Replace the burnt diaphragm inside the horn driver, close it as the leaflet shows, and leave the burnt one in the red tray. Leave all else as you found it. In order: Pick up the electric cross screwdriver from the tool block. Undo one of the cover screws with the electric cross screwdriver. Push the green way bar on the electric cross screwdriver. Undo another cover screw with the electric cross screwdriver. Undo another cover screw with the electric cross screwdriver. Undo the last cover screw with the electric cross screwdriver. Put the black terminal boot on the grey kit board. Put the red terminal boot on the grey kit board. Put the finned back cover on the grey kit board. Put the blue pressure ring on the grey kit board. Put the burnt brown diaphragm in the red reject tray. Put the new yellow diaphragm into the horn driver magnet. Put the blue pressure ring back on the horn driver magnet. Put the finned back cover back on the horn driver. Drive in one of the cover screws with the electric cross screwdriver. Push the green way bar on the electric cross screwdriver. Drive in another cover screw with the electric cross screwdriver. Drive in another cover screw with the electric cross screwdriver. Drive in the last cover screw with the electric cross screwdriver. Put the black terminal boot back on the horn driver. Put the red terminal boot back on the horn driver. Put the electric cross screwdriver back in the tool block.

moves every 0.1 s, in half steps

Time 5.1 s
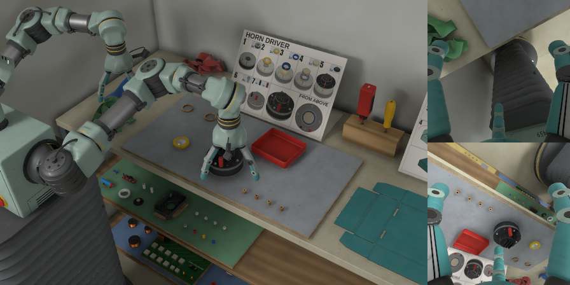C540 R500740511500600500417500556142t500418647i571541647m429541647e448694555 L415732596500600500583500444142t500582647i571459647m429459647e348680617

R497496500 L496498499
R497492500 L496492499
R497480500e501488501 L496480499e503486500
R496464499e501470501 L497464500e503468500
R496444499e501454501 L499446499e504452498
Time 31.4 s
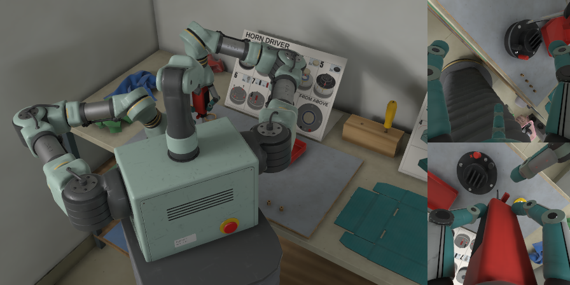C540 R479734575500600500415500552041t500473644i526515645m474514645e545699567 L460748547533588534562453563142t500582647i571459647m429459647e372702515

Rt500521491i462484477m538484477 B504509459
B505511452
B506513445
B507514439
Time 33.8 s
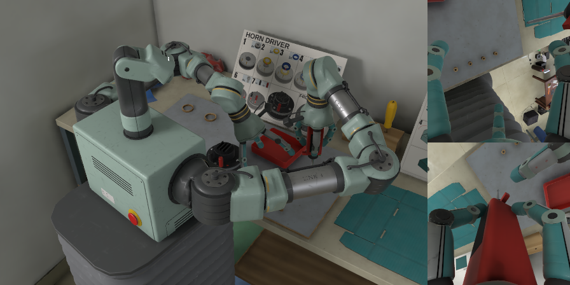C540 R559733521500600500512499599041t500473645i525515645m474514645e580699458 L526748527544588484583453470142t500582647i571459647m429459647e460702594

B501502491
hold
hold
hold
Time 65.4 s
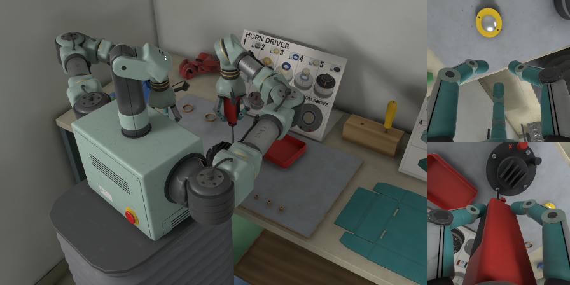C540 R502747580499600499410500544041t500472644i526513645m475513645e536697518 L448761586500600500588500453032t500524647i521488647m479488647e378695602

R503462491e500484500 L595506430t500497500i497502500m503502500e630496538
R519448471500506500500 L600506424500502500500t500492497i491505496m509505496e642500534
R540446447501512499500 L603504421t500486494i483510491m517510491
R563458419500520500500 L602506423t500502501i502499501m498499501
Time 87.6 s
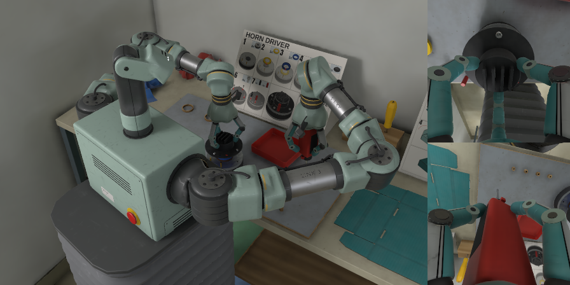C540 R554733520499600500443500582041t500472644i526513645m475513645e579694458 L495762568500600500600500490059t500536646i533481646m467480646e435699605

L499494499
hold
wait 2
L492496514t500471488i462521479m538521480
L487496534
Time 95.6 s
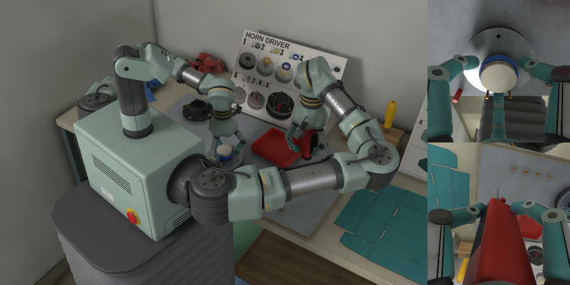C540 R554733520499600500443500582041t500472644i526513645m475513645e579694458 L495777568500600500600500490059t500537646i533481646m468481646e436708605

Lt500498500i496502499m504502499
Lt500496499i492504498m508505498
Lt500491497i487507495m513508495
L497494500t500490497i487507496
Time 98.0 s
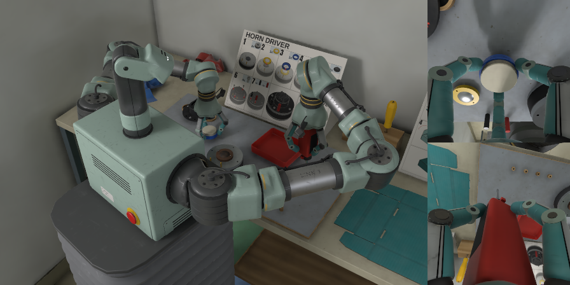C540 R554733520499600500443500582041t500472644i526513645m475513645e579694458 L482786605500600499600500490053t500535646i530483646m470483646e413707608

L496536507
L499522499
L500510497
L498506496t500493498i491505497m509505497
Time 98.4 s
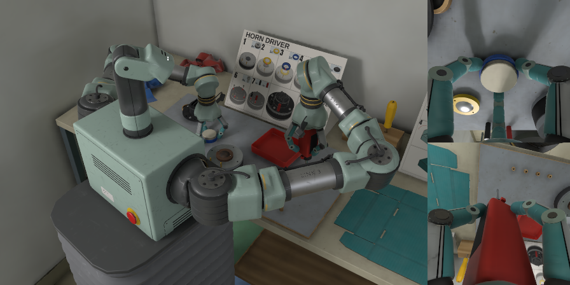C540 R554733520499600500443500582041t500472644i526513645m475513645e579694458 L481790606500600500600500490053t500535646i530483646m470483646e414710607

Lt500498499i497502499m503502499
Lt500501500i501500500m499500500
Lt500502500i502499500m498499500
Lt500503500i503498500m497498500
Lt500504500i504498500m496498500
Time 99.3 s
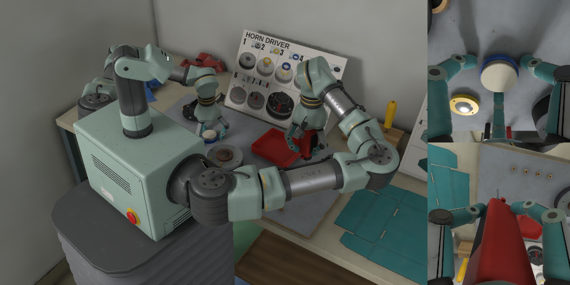C540 R554733520499600500443500582041t500472644i526513645m475513645e579694458 L481790606500600500600500490071t500543646i538478646m462478646e414711607

Lt500501501
Li504497501
Li503498501
hold
L497500500
Li502498501
Lm500500501
L497492500i502499500m501500500
L497480500i502499500m501501500
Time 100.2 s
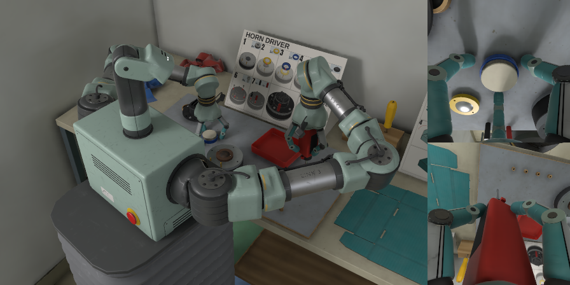C540 R554733520499600500443500582041t500472644i526513645m475513645e579694458 L481790606500600500600500490076t500544647i540477647m460476647e414710607

L498458496t500498500i498501500
L503434489t500494499i492505499m506504499
Rm533482479 L511426466t500499500i497502500m503502500
L521430437
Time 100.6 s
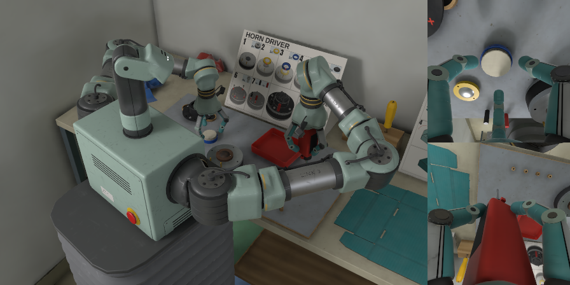C540 R554733520499600500443500582041t500472644i526513645m475513645e579694458 L482780603500600500600500490067t500541647i536479647m463479647e413706608

L532444409
L539458393
L540470386t500501500
L539476387
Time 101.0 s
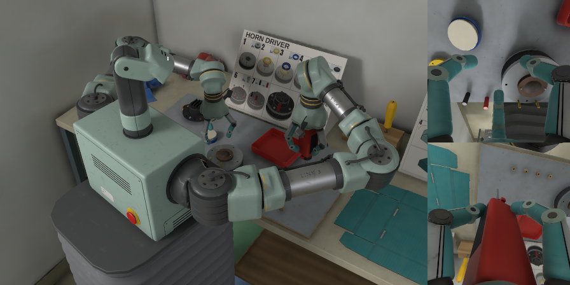C540 R554733520499600500443500582041t500472644i526513645m475513645e579694458 L489773585500600500600500490069t500543647i537479647m463479647e421703608

L534482395
L531486407
L524494429
L515504453
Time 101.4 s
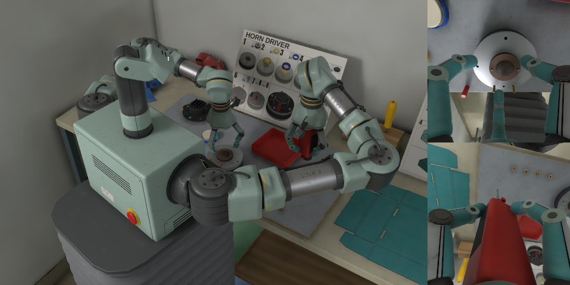C540 R554733520499600500443500582041t500472644i526513645m475513645e579694458 L494772571500600500600500490070t500543647i537479647m463479647e433704606

L506508473
hold
hold
hold
hold
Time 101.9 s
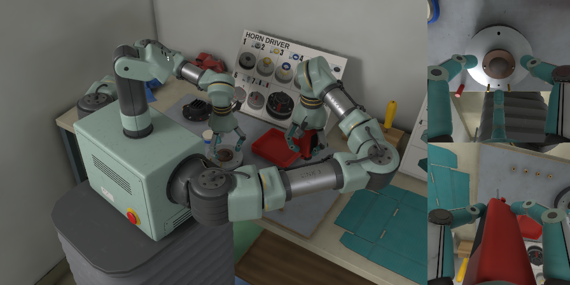C540 R554733520499600500443500582041t500472644i526513645m475513645e579694458 L495773568500600500600500490070t500543647i537479647m463479647e436705605

L497510500
L497524500
L497532500
L499528499
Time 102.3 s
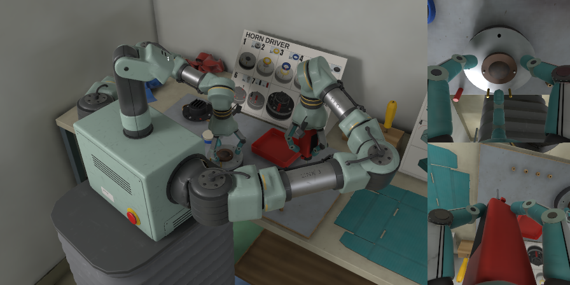C540 R554733520499600500443500582041t500472644i526513645m475513645e579694458 L495777569500600500600500490070t500543647i537479647m463479647e435707605

L499520499
L499510499
L499504499
Lt500495500i496502500m504502500
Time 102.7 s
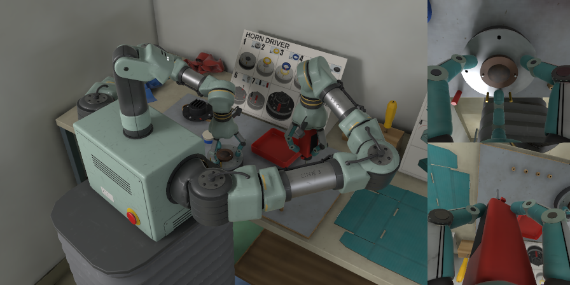C540 R554733520499600500443500582041t500472644i526513645m475513645e579694458 L495779568500600500600500490070t500543647i537478647m463479647e436709605

Lt500488500i490506500m510506500
Lt500496499i495503499m505503499
Lt500493498i489507497m511506497
Lt500490497i486508496m514508496
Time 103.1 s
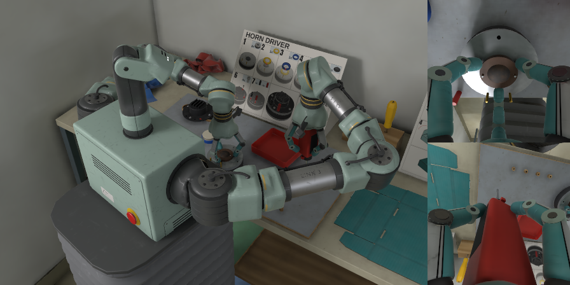C540 R554733520499600500443500582041t500472644i526513645m475513645e579694458 L495779568500600500600500490054t500535646i530483646m470482646e436709605

Lt500489497m514508496
L496498499
L496488499
L496476499
L499462499i487507496
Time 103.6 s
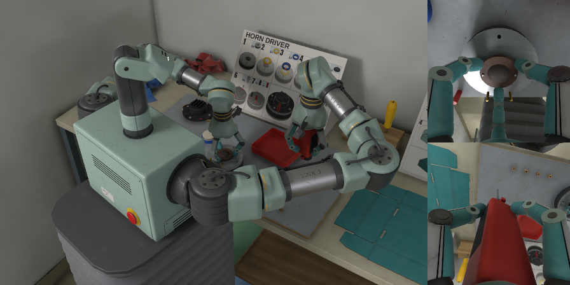C540 R554733520499600500443500582041t500472644i526513645m475513645e579694458 L495778568500600500600500490053t500534646i530483646m470483646e436708605

L499456499
L499466499
hold
hold
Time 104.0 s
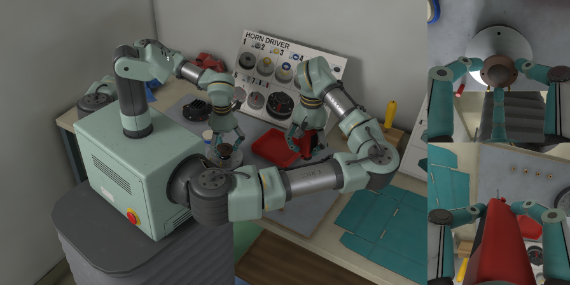C540 R554733520499600500443500582041t500472644i526513645m475513645e579694458 L495772568500600500600500490053t500534646i530483646m470483646e435705605

hold
L513498504500496500500
L531500511500492500500
L558500520500486500500
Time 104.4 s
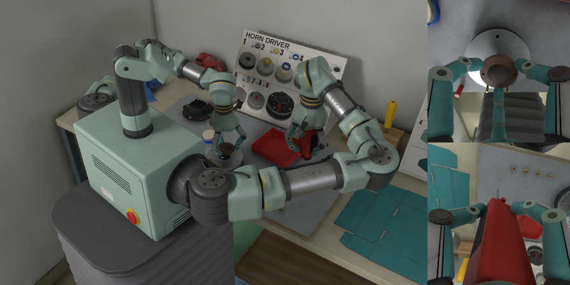C540 R554733520499600500443500582041t500472644i526513645m475513645e579694458 L497772569500600500600500492053t500534646i530483646m470483646e437705605

L577502527500480500500
L597504535501476499500
L608506537501472499500
L617504540501472499500
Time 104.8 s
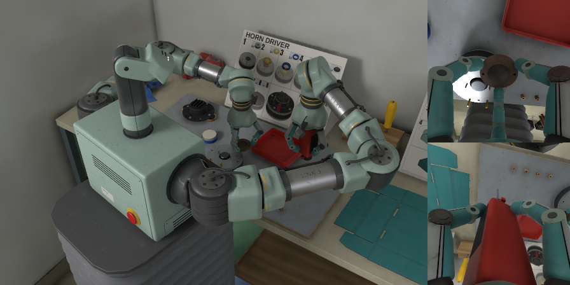C540 R554733520499600500443500582041t500472644i526513645m475513645e579694458 L513773575500600500600500505053t500534646i530483646m470483646e448706601

L617504540501470499500
L617508543501470499500
L611518540501470499500
L590536533501476499500m512508497
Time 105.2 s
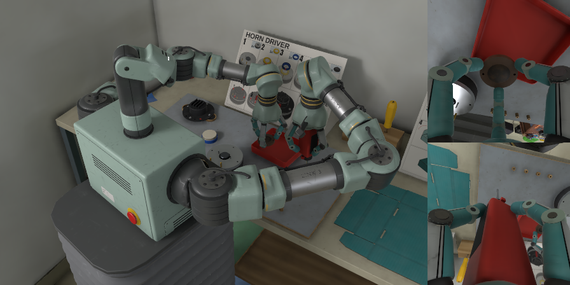C540 R554733520499600500443500582041t500472644i526513645m475513645e579694458 L533775582499600499597501523053t500534646i530483646m470483646e464707592

L564552523501480499500
L534558513
L511552505
L500536503
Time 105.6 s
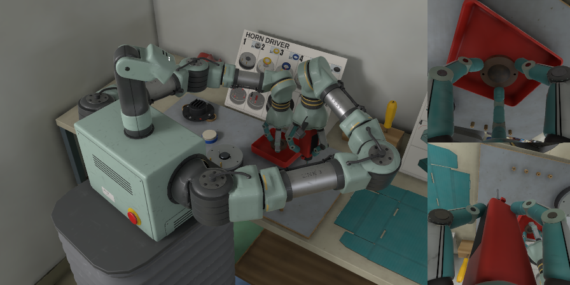C540 R554733520499600500443500582041t500472644i526513645m475513645e579694458 L542785585499600499595501531052t500534646i529483646m470483646e472713585

L496522499
L496512499
L496506499t500493498i491505497m510506497
Lt500498499i497502499m503502499
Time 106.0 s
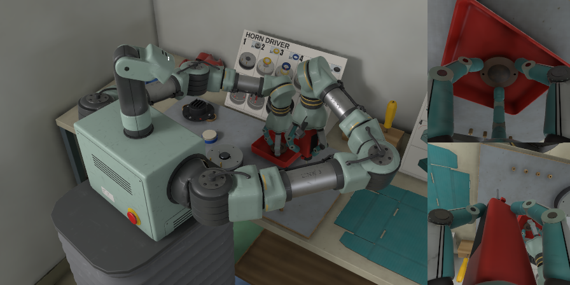C540 R554733520499600500443500582041t500472644i526513645m475513645e579694458 L542788585500600500595500531053t500535646i529483646m470483646e472715584

Lt500501500i501500500m499500500
Lt500502500i502499500m498499500
Lt500503500i503498500m497498500
Lt500503500
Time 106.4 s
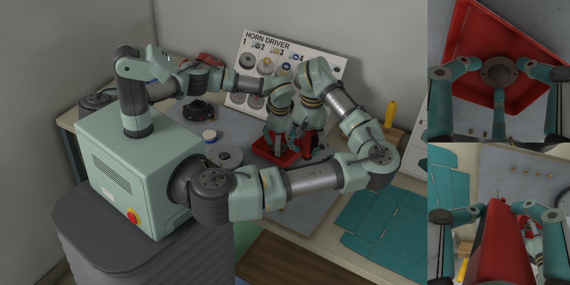C540 R554733520499600500443500582041t500472644i526513645m475513645e579694458 L542788585500600500595500531059t500538646i532482646m467482647e472715584

Lt500502500i502498500m497498500
Li502499500
Lt500501500m499499500
Li501499500
hold
Lt500501501
Li501500501
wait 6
L496480499
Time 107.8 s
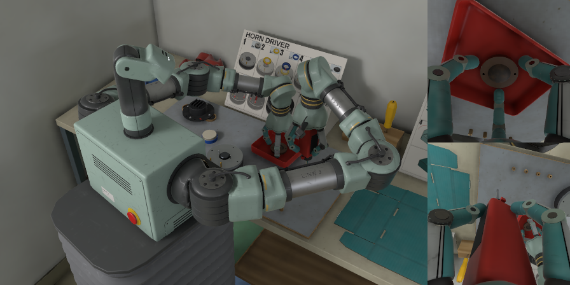C540 R554733520499600500443500582041t500472644i526513645m475513645e579694458 L542788585500600500595500531065t500541647i535480647m465480647e472715584

L493462499t500502500i502499500m498498500
L480444503500508500500
L462440505500518500500
L435450510499530499500
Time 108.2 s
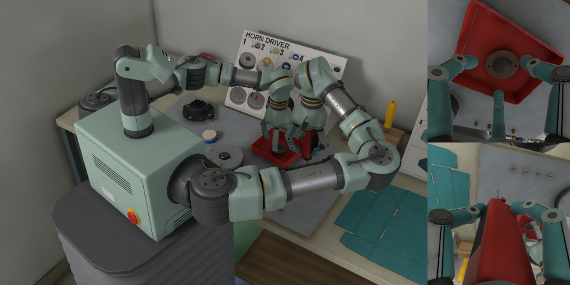C540 R554733520499600500443500582041t500472644i526513645m475513645e579694458 L540781586500600500596500527069t500542647i537479647m463479646e469710588

L410468513499540499500
L393484516500544500500
L386492518500548500500
L386496518500548500500
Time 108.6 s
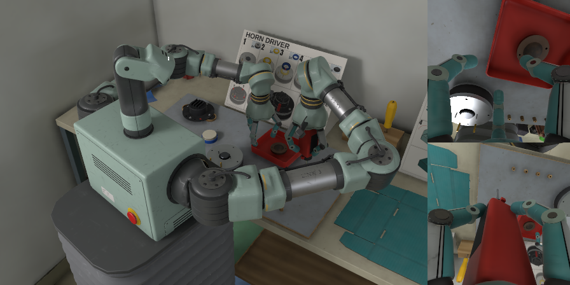C540 R554733520499600500443500582041t500472644i526513645m475513645e579694458 L524777589501600500600499503069t500542647i537479647m463479646e454706598

L387496517499548501500
L387498517499548501500
L387498517499548501500
L387498517500548500500
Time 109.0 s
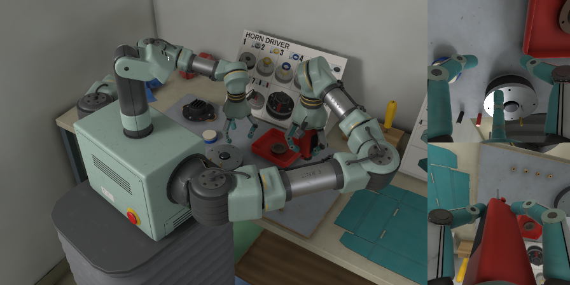C540 R554733520499600500443500582041t500472644i526513645m475513645e579694458 L504777592501600500597499474069t500542647i537479647m463479646e436704605

L387498517500548500500
L387498517500548500500
L387498517499548501500
L390498517499546501500
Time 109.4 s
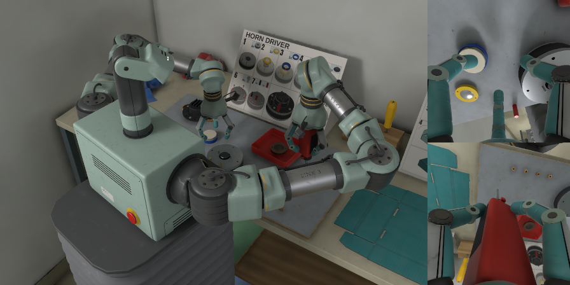C540 R554733520499600500443500582041t500472644i526513645m475513645e579694458 L485777595501600500585499448069t500542647i537479647m463479646e417701608

L390498517501546501500
L390502517501548501500
L391506515500546500500
L404514513500542500500
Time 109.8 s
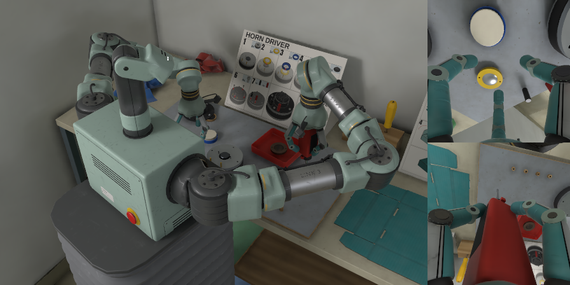C540 R554733520499600500443500582041t500472644i526513645m475513645e579694458 L467778598501600500567500426069t500542647i537479647m463479646e399699607

L421522510500536500500
L446526507500528503500
L470526502499520501500
L487518499500512500500
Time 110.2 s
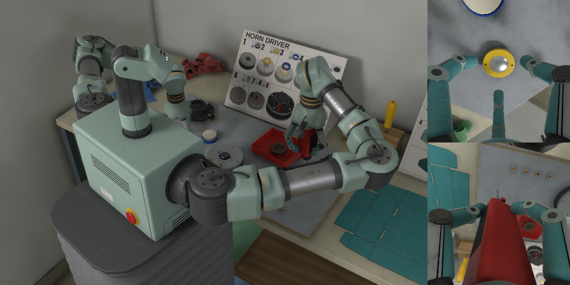C540 R554733520499600500443500582041t500472644i526513645m475513645e579694458 L456782600500600500553500415069t500542647i537479647m463479646e389700605

L496508499
hold
hold
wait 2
L503496497
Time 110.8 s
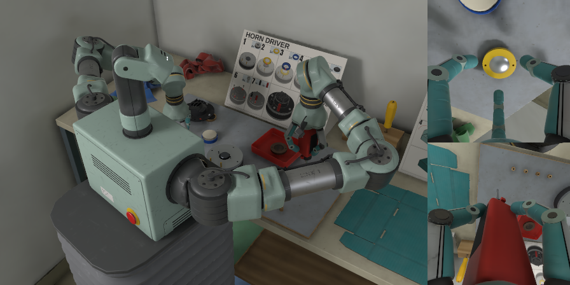C540 R554733520499600500443500582041t500472644i526513645m475513645e579694458 L455784600501600500550499414069t500542647i537479647m463479646e389700605

hold
hold
hold
hold
L500510497
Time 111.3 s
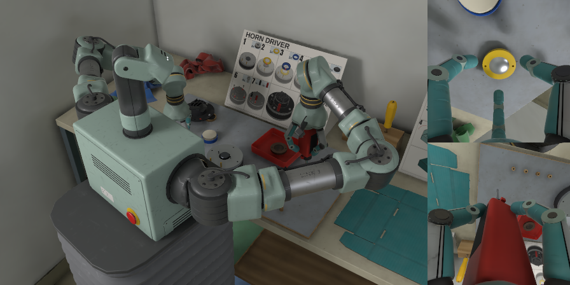C540 R554733520499600500443500582041t500472644i526513645m475513645e579694458 L456784600501600500551499414069t500542647i537479647m463479646e389700605

L503524497501502501500
L501532496
L500530497
L499520499
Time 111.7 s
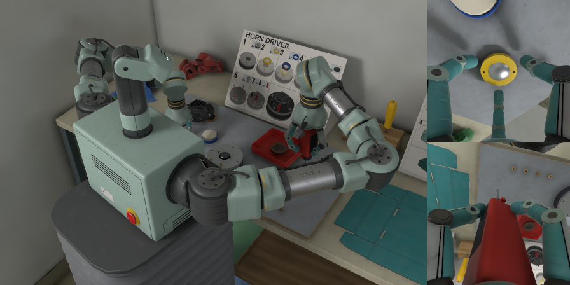C540 R554733520499600500443500582041t500472644i526513645m475513645e579694458 L456788600500600500550500413069t500542647i537479647m463479646e391703605

L499512499
hold
hold
hold
Lt500491500i492504500m507504500
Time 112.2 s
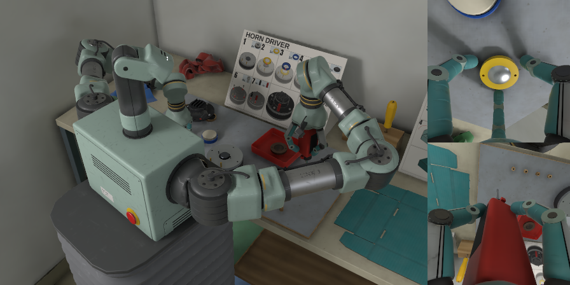C540 R554733520499600500443500582041t500472644i526513645m475513645e579694458 L456790600500600500550500413069t500542647i537479647m463479646e391704606

Lt500498500i497501500m502501500
Lt500494499i491505498m507504499
Lt500490497i486508496m513508497
Lt500487497i485509496m515509496
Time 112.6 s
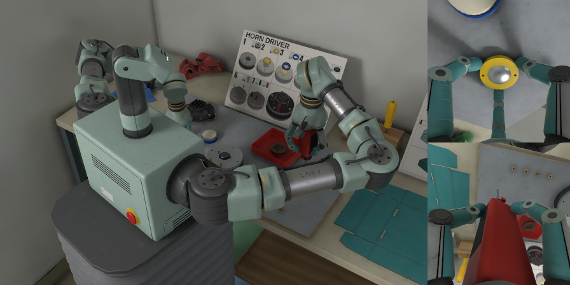C540 R554733520499600500443500582041t500472644i526513645m475513645e579694458 L456790600500600500550500413054t500536646i530483646m469482646e391704606

Li488507496
L500492497
L500484497
L500474497
L499466499
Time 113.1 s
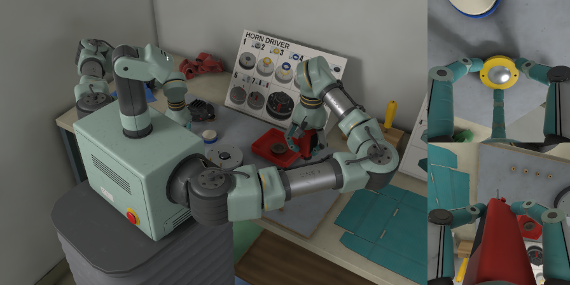C540 R554733520499600500443500582041t500472644i526513645m475513645e579694458 L456788600500600500550500413053t500535646i529483646m470482646e391703605

L499468499
L499478499
hold
hold
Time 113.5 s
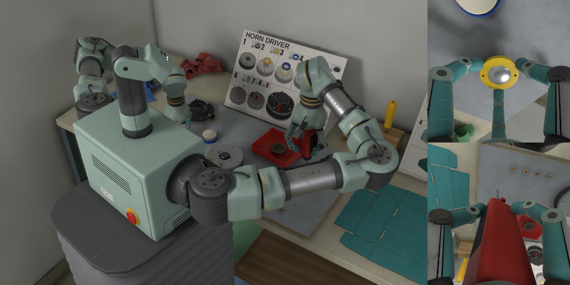C540 R554733520499600500443500582041t500472644i526513645m475513645e579694458 L456785600500600500550500413053t500535646i529483646m470482646e390701605

hold
L503486494500494500500
L507474490500486500500
L521462478500478500500
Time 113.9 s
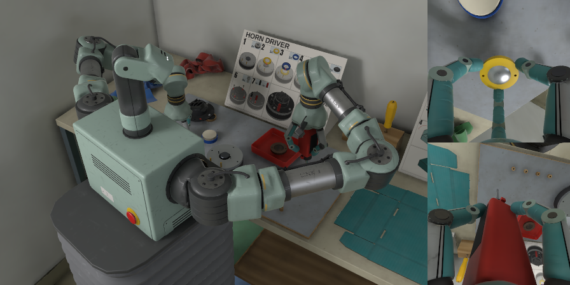C540 R554733520499600500443500582041t500472644i526513645m475513645e579694458 L457782599500600500554500416053t500535646i529483646m470482646e390701605

L536460468500470500500
L550464456500462500500
L561468451500458500500
L565474443500454500500
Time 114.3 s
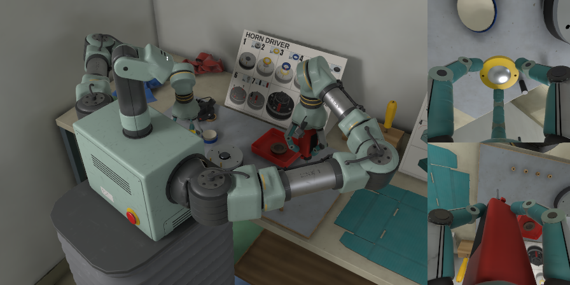C540 R554733520499600500443500582041t500472644i526513645m475513645e579694458 L466777592500600500571500430053t500535646i529483646m470482646e397700607

L569478442500454500500
L568482441500454500500
L568484441500454500500
L568484441499454499500
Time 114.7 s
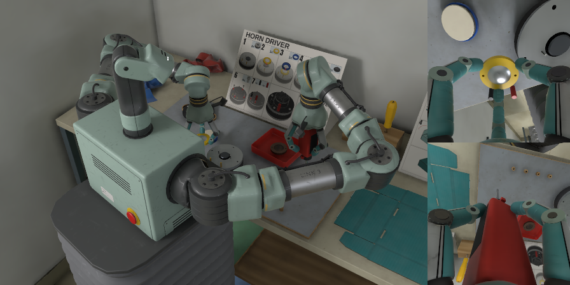C540 R554733520499600500443500582041t500472644i526513645m475513645e579694458 L478774583500600500588500452053t500535646i529483646m470482646e412701608

L569482442499454499500
L569484442499454499500
L567486442500454500500
L558492448500460500500
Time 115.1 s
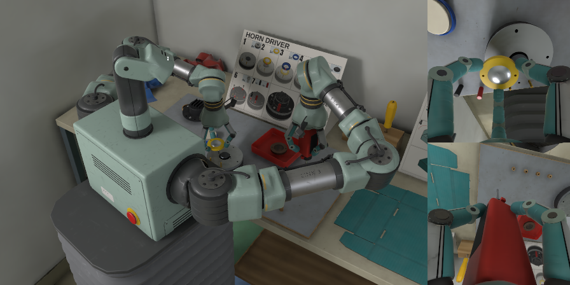C540 R554733520499600500443500582041t500472644i526513645m475513645e579694458 L490772573500600500597500477053t500535646i529483646m470482646e427703607

L550498456500466500500
L532508472500478500500
L514518486
L503516494
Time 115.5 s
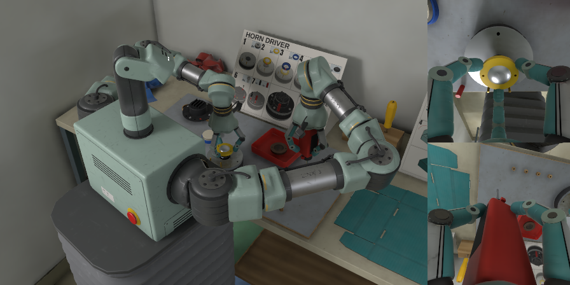C540 R554733520499600500443500582041t500472644i526513645m475513645e579694458 L495774568500600500599500489053t500535646i529483646m470482646e436706605

hold
hold
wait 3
L497498500
L494498500
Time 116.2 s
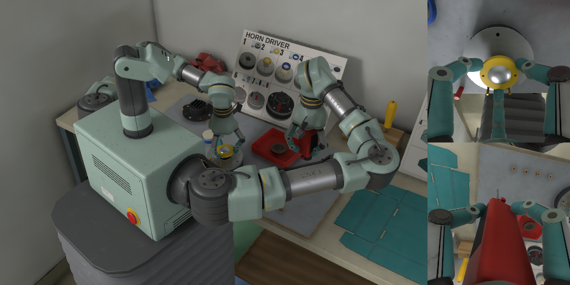C540 R554733520499600500443500582041t500472644i526513645m475513645e579694458 L495775568500600500599500489053t500535646i529483646m470482646e436707605

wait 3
L499498499
hold
hold
L499500499
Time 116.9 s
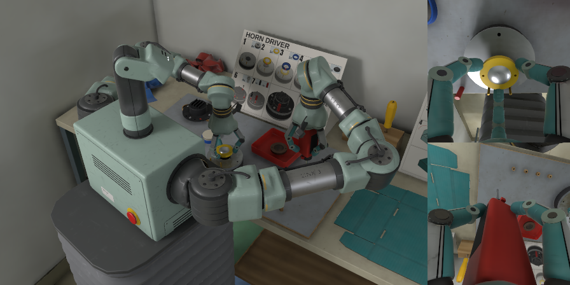C540 R554733520499600500443500582041t500472644i526513645m475513645e579694458 L495775569500600500599500489053t500535646i529483646m470482646e435707605

L499502499
L499504499
L499506499
L499508499
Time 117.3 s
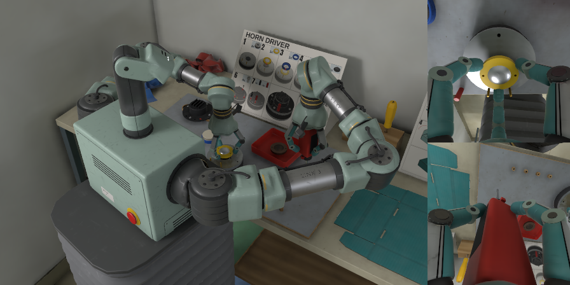C540 R554733520499600500443500582041t500472644i526513645m475513645e579694458 L495776569500600500599500489053t500535646i529483646m470482646e435708605

L499508499
L499508499
L499508499
L497508500
